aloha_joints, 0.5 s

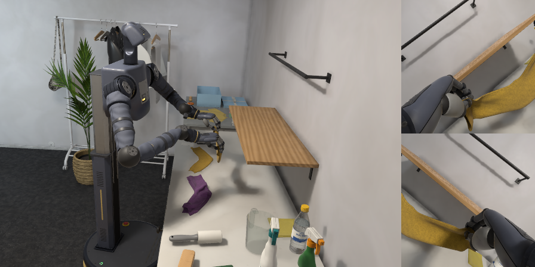R joints 30 44 -56 121 -6 -47 58, 546 -121 371, 53 20 -82, 77 30 57, 0, tips 16 51 120, 21 60 126, 3 54 124, -13 52 122, -27 54 110. L joints 17 54 -52 132 -22 -63 78, 494 169 371, 57 -2 -82, -82 2 -57, 0, tips 14 -48 121, 22 -58 126, 3 -56 125, -13 -51 122, -27 -53 109. Torso joints 831. Base. Camera 683 -1699 1042, -14 93 -35, 98 17 6
[0.300, 0.951, -0.910, 2.306, -0.387, -1.099, 1.364, 0.00, 0.014, -0.048, 0.121, 0.022, -0.058, 0.126, 0.003, -0.056, 0.125, -0.013, -0.051, 0.122, -0.027, -0.053, 0.109, 0.529, 0.774, -0.976, 2.107, -0.105, -0.829, 1.018, 0.00, 0.016, 0.051, 0.120, 0.021, 0.060, 0.126, 0.003, 0.054, 0.124, -0.013, 0.052, 0.122, -0.027, 0.054, 0.110, 0.831, 0.000, 0.000, 0.000]

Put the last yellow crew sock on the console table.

[0.205, 1.135, -0.866, 2.266, -0.448, -0.942, 1.548, 0.00, 0.021, -0.081, 0.099, 0.019, -0.033, 0.113, 0.004, -0.045, 0.119, -0.013, -0.051, 0.122, -0.027, -0.054, 0.109, 0.509, 0.594, -1.024, 2.045, -0.219, -0.908, 1.001, 0.00, 0.022, 0.081, 0.099, 0.020, 0.034, 0.114, 0.005, 0.044, 0.119, -0.013, 0.052, 0.122, -0.027, 0.054, 0.110, 0.831, 0.000, 0.000, 0.000]
